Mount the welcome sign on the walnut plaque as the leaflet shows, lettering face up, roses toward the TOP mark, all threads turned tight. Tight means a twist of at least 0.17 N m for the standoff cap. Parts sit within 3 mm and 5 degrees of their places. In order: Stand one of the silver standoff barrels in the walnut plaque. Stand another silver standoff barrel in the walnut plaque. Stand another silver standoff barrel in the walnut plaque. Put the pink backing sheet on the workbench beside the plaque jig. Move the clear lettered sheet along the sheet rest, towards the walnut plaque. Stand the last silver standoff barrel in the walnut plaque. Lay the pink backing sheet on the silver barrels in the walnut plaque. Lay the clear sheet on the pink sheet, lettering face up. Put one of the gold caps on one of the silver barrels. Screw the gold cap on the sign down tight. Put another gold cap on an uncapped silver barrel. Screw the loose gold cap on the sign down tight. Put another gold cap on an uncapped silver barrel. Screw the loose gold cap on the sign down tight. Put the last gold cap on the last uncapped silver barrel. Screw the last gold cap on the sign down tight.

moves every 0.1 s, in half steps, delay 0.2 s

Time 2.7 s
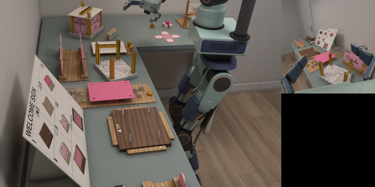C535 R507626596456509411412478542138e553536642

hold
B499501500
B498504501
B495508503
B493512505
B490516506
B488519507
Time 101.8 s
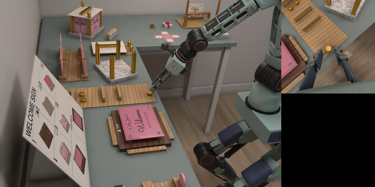C535 R529678520451586514528500596038e633564505

R485524503
R493514503
R498506502
hold
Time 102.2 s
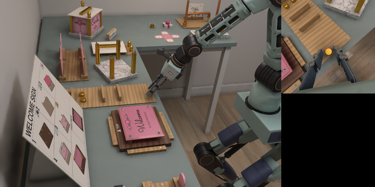C535 R526684521450586514528500596038e625566503

R500500500500500500474
hold
hold
hold
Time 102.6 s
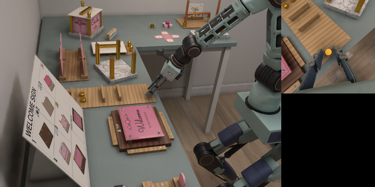C535 R525685521450586514528500596034e624566503

hold
hold
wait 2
R502468498
R506438493500498500500
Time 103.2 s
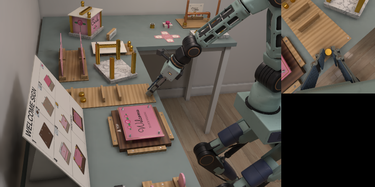C535 R525685521450586514528500596024e624566502

R509420475500494500500
R510428451500490500500
R510454422500482500500
R509482402500476500500
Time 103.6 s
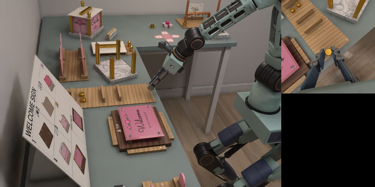C535 R527674519450586513526500597024e633564506

R508498395500476500500
R509502400500476500500
R509502418498480500500
R506502444498486500500
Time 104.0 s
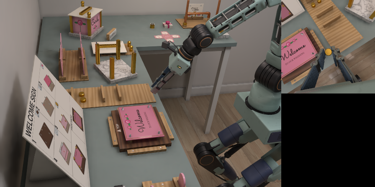C535 R529668500449586506511499599024e639563507

R502500470498492500500
hold
R500500500
hold
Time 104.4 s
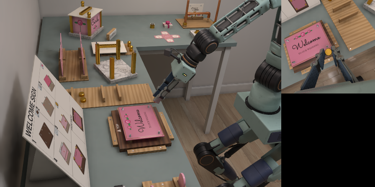C535 R530668486448586500500500600024e639563505

R496500499
R478506499
R460514497
R464520498
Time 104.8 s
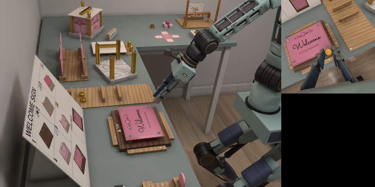C535 R530668486448586500500500600024e638563505

R478520499
R492518500
R498516500
hold
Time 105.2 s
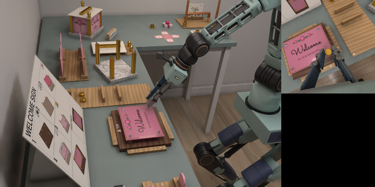C535 R523672486449586500500500600024e631565501

hold
R500500500
hold
R500500500502500500511
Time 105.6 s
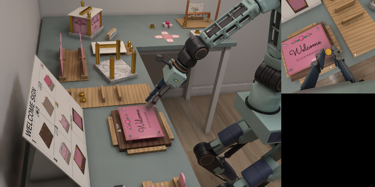C535 R523674486448586500500500600024e630565500

hold
hold
hold
R500500502499500496500
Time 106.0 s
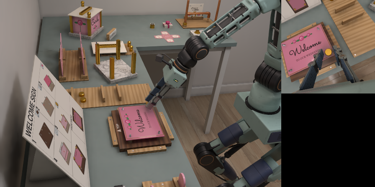C535 R523674486448586500500500600035e630565500

R498502502499502485500
R498504502500504471500
R498504500500504463500
R498504500499504459500
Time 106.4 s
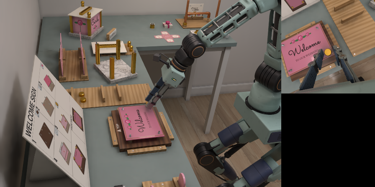C535 R522675486455589500501500600035e628565500

R498504500499504457500e429530477
R498504500499504459500
R500504500499502465500
R500502502500502473500
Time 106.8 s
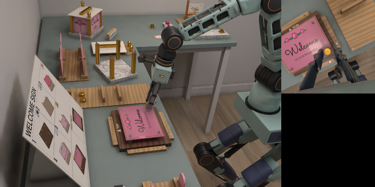C535 R522675486484599500503500600035e615570496

hold
hold
R502500500500500500500
hold
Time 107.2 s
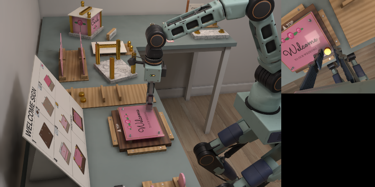C535 R522676486500600500505500600035e604576494

R500500500
R500500500500500500478
R500500500
hold
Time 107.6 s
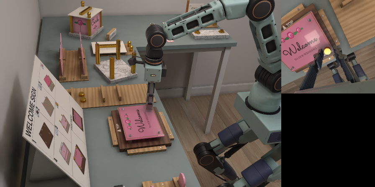C535 R522676486500600500505500600035e604576494

hold
hold
hold
R502500502500508500500
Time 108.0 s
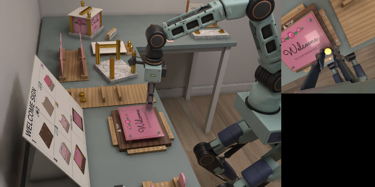C535 R522676486500600500505500600024e604576494

R502500502502550500500
R502500502502596500500
R501500504500618500500e503504474
R501498504502622500500
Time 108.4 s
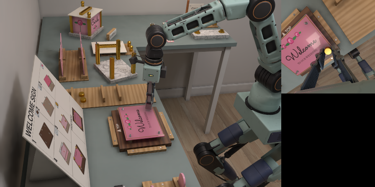C535 R522676485500600500529500596024e604576493

R501498504502622500500
R503498505502622500500
R503498507502624500500
R501498506502624500500e502506470
